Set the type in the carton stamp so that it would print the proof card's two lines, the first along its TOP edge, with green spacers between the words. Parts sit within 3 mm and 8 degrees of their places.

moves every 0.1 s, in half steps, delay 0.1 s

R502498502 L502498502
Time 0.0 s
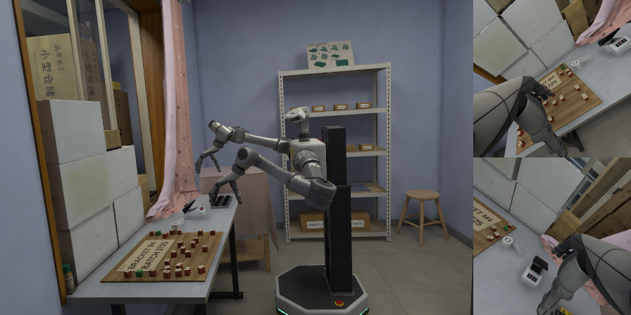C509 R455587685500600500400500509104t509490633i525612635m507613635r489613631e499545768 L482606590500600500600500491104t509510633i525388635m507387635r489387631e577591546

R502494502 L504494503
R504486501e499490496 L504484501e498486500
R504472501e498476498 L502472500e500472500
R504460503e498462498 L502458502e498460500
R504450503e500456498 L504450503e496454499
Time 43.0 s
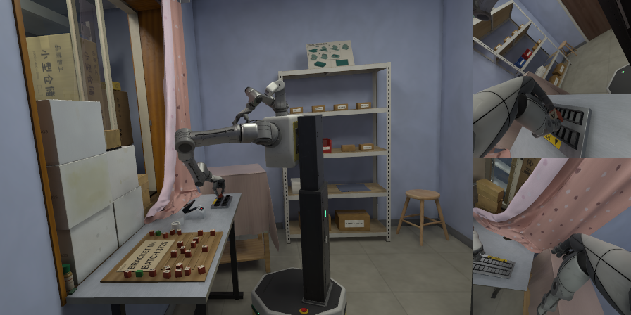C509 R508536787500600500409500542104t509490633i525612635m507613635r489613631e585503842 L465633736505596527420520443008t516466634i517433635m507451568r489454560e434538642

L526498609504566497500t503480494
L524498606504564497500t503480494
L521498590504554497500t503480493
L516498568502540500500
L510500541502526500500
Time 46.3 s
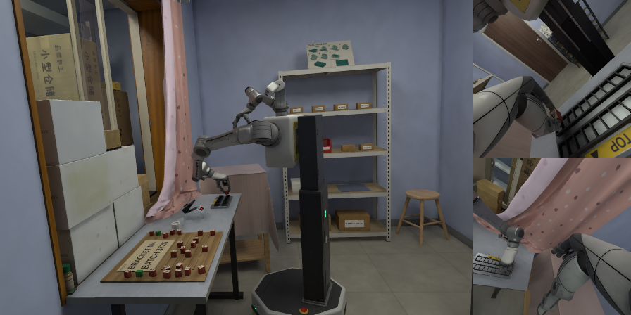C509 R509536787500600500409500542104t509490633i525612635m507613635r489613631e585503842 L473640771525595519403523512008t516466634i517433635m507451568r489454560e450553697

L504508497
L501506496
L497504494
L495502493
L497500494
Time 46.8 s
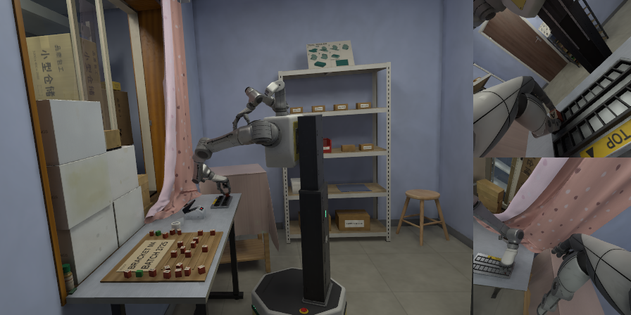C509 R509536787500600500409500542104t509490633i525612635m507613635r489613631e585503842 L473643771525595518403523512008t516466634i517433635m507451568r489454560e451556698

L502502498497500505500
L507504503488500516500
L513506506479500525500e524484537
L515506508476500530500e529488544
L513506508476500532500e533490544
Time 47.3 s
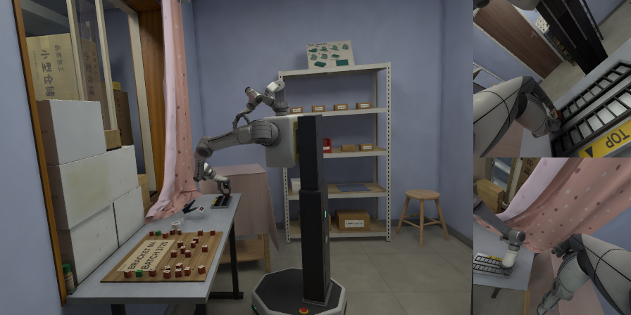C509 R509536787500600500409500542104t509490633i525612635m507613635r489613631e585503842 L473645771515598510402514510008t516466634i517433635m507451568r489454560e454553702

L508502503485500520500e524494529
Le512500512
hold
hold
Lt503485496i502514496
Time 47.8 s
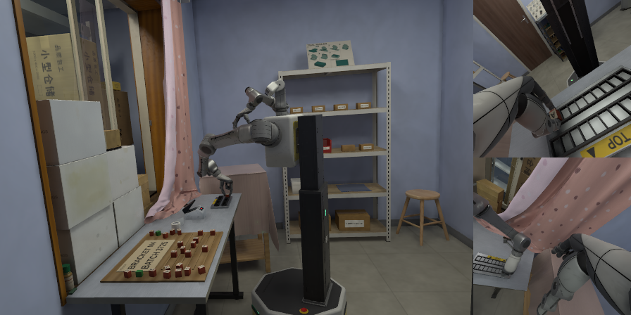C509 R509536787500600500409500542104t509490633i525612635m507613635r489613631e584503842 L474646772500600498400501509008t516466634i517433635m507451568r489454560e458551708

Lt501495499i501505499
Lt500501500i500500499
Li500500499
Lt500501500i500499500
hold
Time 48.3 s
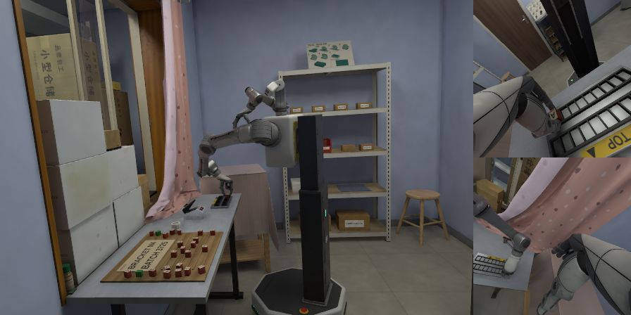C509 R509536787500600500409500542104t509490633i525612635m507613635r489613631e585503842 L475646772501600499400501509011t515468634i517431635m507451568r489454560e458551708

Lt500502499i500497500
Lt500503500i500497500
hold
Lm500501505r500502505
Lt500501500m500502508r500503507
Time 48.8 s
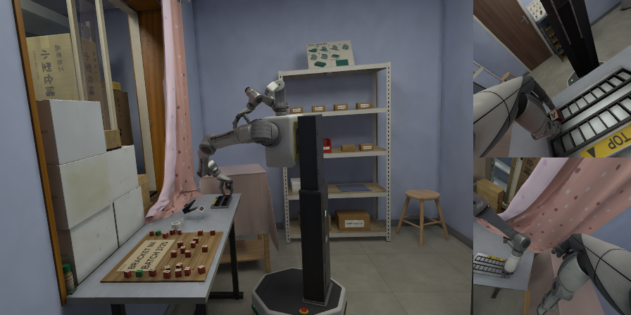C509 R509536787500600500409500542104t509490633i525612635m507613635r489613631e585503842 L474646772501600499400501509016t515471634i517428635m507451568r489454560e458551708

L502492498t500501500i499499500m500502508r500502508
L502482498m500500506r500501506
L501470494m500500505r500500504
L501462490500498500500m500500502
L496460474500492500500m500500502
